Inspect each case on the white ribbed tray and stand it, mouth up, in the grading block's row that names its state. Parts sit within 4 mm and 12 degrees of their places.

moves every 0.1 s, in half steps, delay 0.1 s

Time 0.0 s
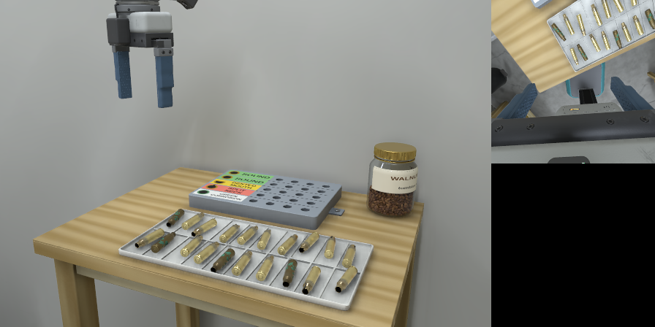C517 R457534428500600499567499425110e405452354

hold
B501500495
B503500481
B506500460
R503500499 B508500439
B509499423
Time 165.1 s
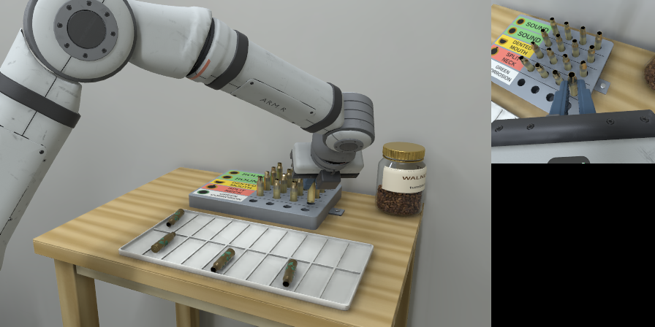C517 R527578454492564576600502509012e454506371

hold
R500500502
R500500500
hold
R498504500
R498508500
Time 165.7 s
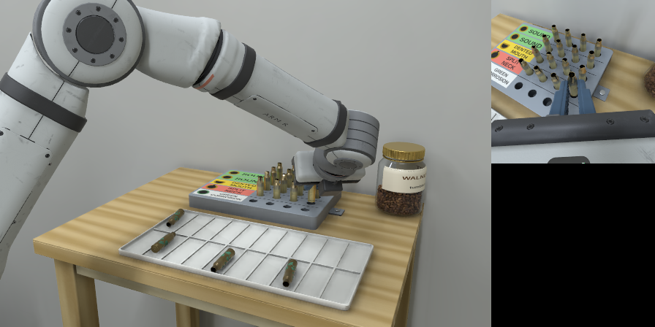C517 R528578455491558581599500511012e456507371

R500512500
R500512500
R500512500
R498510500
R500510500
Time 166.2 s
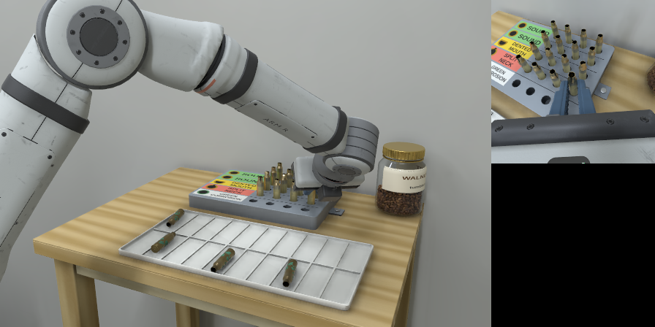C517 R527581455491558581599500511012e457507371

R500510500
R500512500
R499512498
R500508500
R500504500500500500507
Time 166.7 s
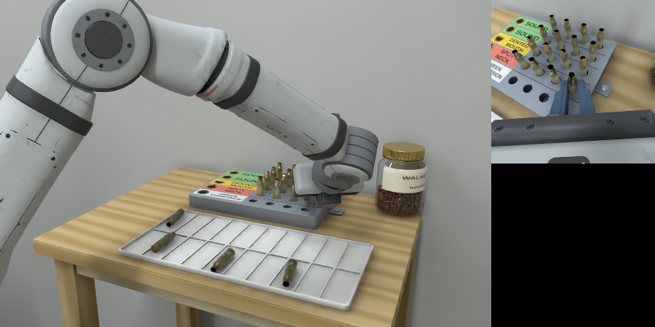C517 R527584455491558581599500511012e457508371

R500502500
hold
hold
hold
hold
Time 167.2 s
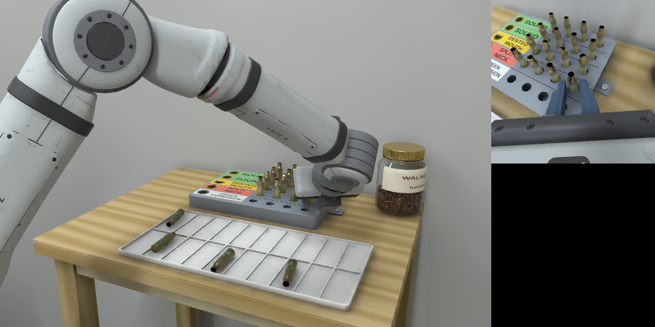C517 R527584455491558581599500511019e458508372

hold
hold
R500494492496502501500
R498488483489502502500
R492478471477506503500
R482474463466508504500
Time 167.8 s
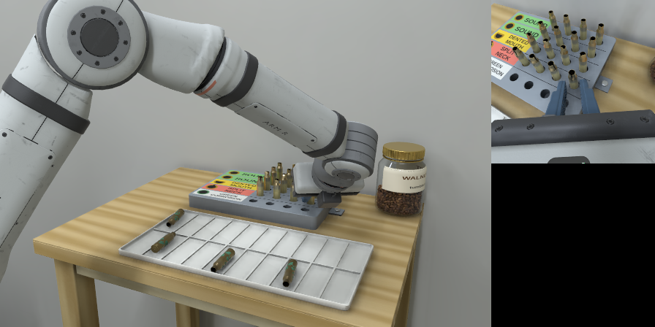C517 R527583452491562578599502510019e457507371

R465474457460510505500
R451476454460510505500
R439480455460510505500
R432484457460510505500
R427490462459510507500
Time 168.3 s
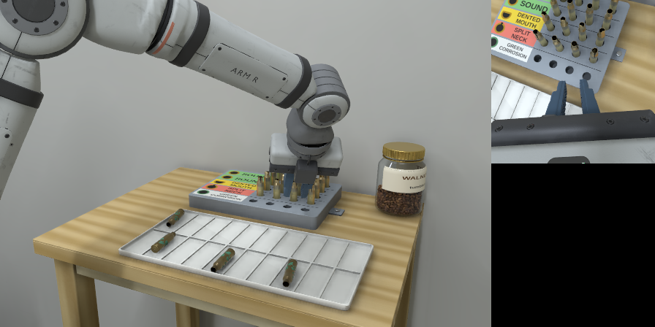C517 R516577441494584553600508499019e444500367

R426492466459508507500
R423496469459508507500
R423500471460510505500
R422502473460510505500
R422504473459510507500
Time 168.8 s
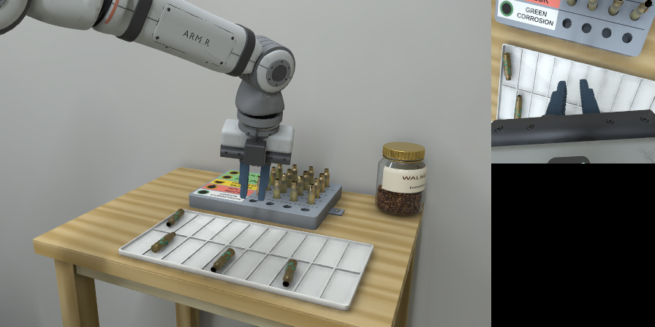C517 R497576433493597521599510487019e431495365

R422506475459510507500
R421508477459510507500
R421512477459510507500
R423516480459510507500
R430520481459510507500
